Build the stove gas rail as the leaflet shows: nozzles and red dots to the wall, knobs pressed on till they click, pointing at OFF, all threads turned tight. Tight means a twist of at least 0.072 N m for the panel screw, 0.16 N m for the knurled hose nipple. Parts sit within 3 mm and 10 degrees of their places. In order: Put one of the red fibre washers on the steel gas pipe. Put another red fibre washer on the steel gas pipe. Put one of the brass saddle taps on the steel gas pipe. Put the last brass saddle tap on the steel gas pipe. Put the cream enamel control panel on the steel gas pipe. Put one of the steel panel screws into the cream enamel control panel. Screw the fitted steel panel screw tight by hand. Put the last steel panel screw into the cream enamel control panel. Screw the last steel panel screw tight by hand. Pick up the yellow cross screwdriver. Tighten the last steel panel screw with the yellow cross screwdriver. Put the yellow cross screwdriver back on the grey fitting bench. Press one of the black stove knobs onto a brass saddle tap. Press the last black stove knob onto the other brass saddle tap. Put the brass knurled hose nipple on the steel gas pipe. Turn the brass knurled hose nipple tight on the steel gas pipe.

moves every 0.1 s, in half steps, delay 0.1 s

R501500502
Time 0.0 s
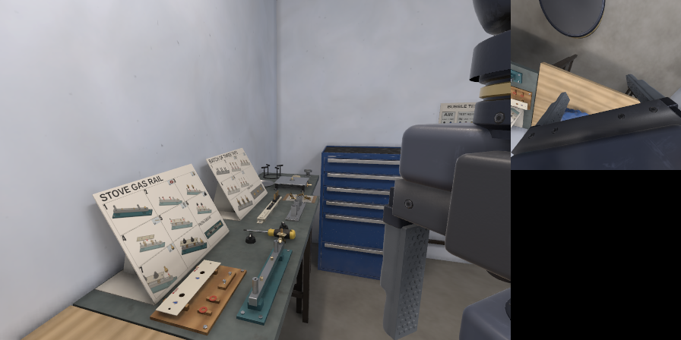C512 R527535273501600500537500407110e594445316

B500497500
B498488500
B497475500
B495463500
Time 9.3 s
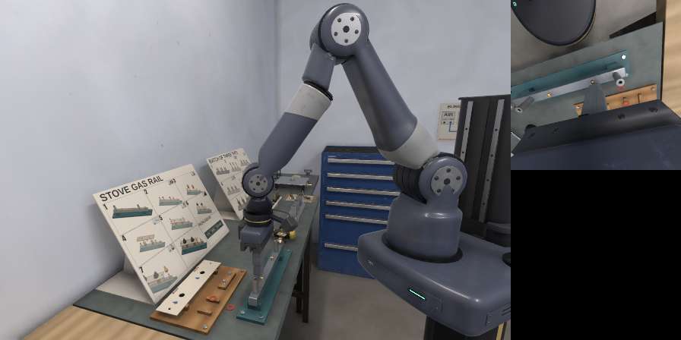C512 R500593392500600500468500405000e541461393

R500480500
R494472496
R486470492
R466484483
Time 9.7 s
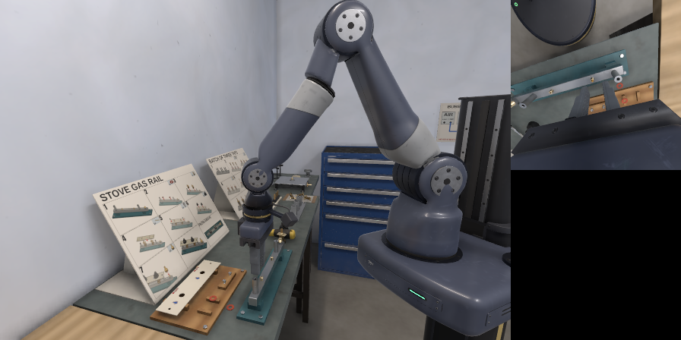C512 R499590391500600500468500405030e544459393

R447504471
R441530467
R444546470
R459556481
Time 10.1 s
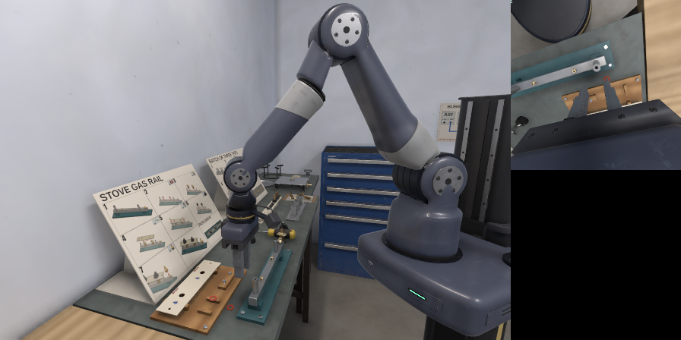C512 R489590386500600500468500405030e538463390

R477556489500498500500
R492542495
R499526498
R503514501
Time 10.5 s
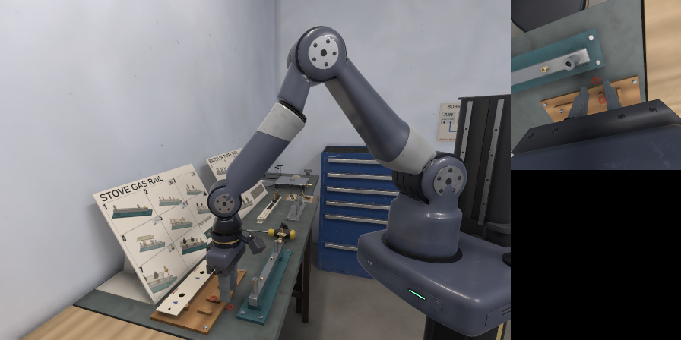C512 R482602383501600500469500405030e529472388

hold
hold
hold
R504504500
R506510500
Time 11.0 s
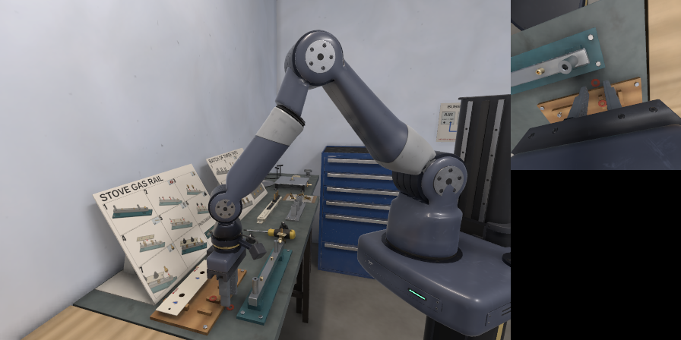C512 R482604383500600500469500405030e528473388

R504518500
R503522501
R503520501
R503514501
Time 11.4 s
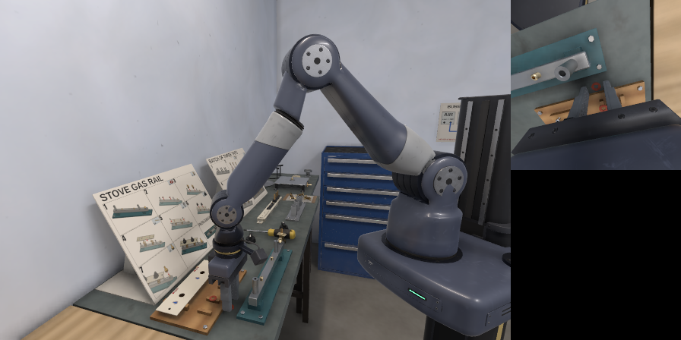C512 R483608383500600500469500405030e526476387

R502506499
hold
R502500499500500500497
hold
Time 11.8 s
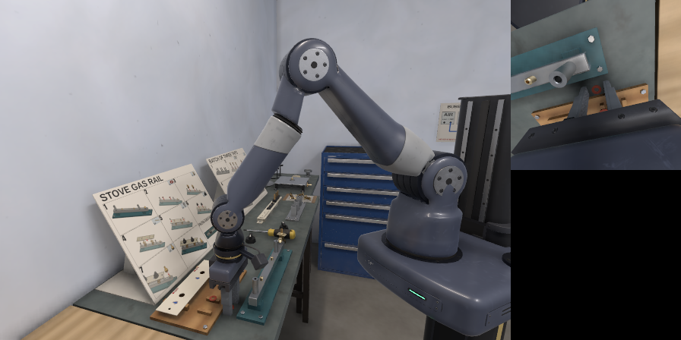C512 R483610383500600500469500405030e525477387

R501500502500500500497
hold
R501500502498500501497
hold
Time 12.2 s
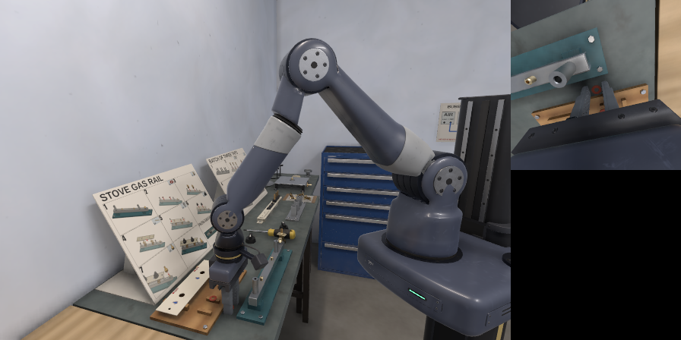C512 R483610383501600500469500405024e525477387

R503500501501500502497
hold
R502500499500500500497
hold
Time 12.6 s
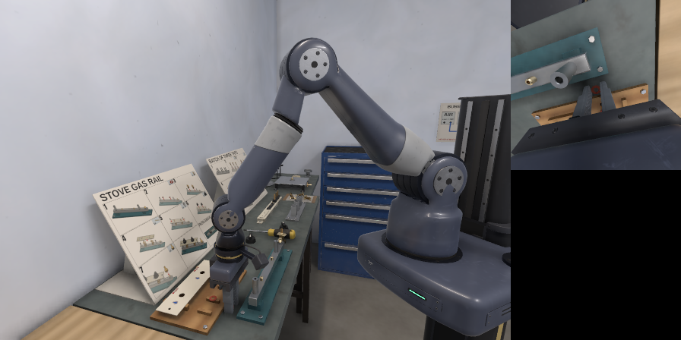C512 R483610383500600500469500405018e525477387

R500500500
hold
R500500500500500500497
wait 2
R501490502
R503478501
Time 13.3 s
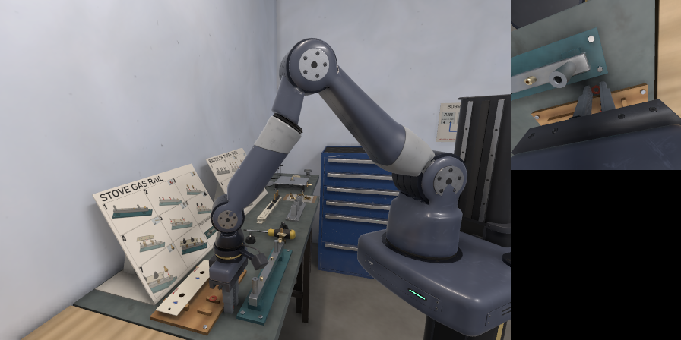C512 R483610383500600500469500405017e525477387

R503458501
R503442501
R510432505
R521432509
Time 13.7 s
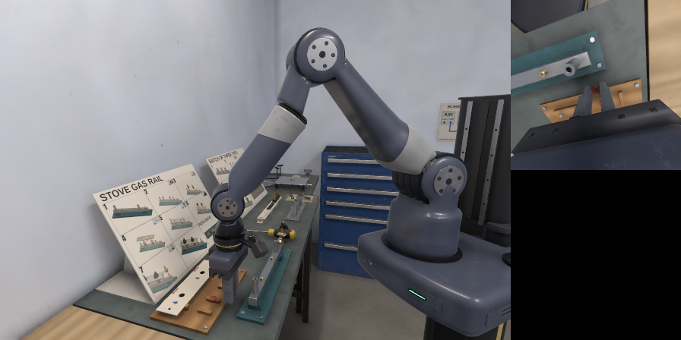C512 R483601383500600500469500405017e530471388

R537440520
R553454527
R563476532
R563498532
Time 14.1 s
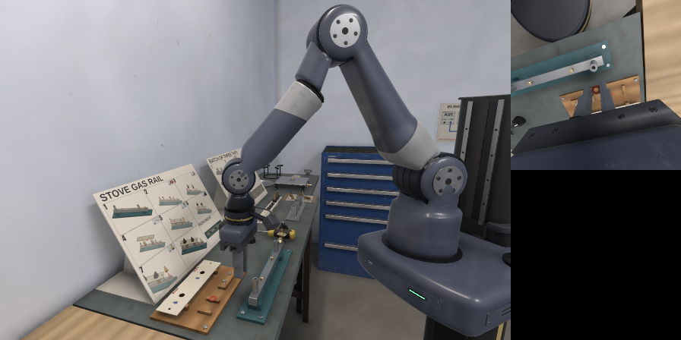C512 R491589387500600500469500405017e541461390

R550520526
R532532518500502500500
R515530507
R505520502
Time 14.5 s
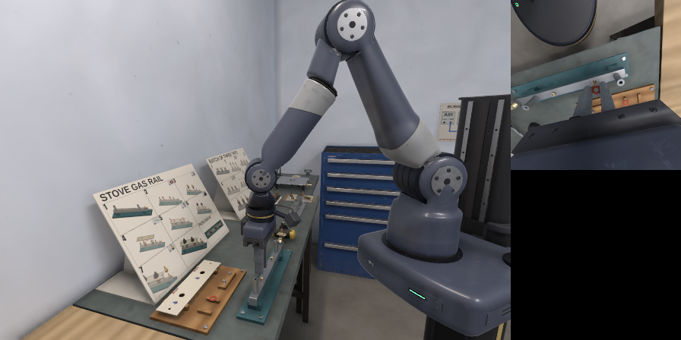C512 R502592392500600500468500405017e543459393

hold
hold
R500500500
hold
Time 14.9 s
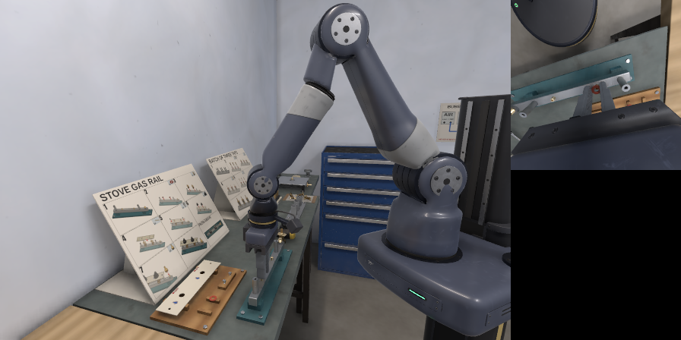C512 R502594392500600500468500405017e542460393

hold
R500502500
R500506500
R500512500
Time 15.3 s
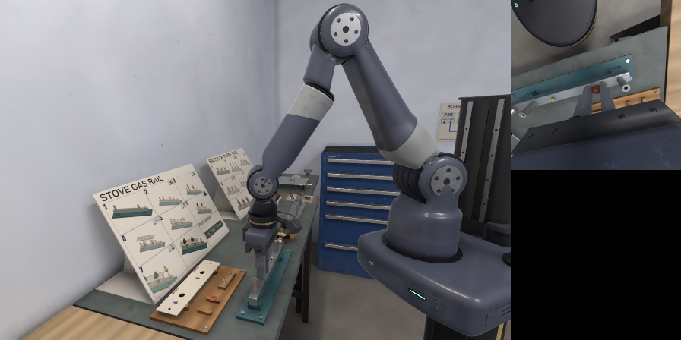C512 R502595392500600500468500405017e541461393

R502514499
R502512499
R500508500
R501504502
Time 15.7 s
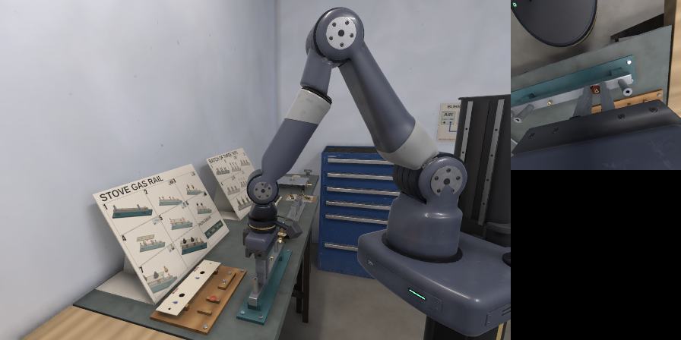C512 R502598392500600500468500405017e539462393

hold
hold
hold
hold
R500500500500500500509
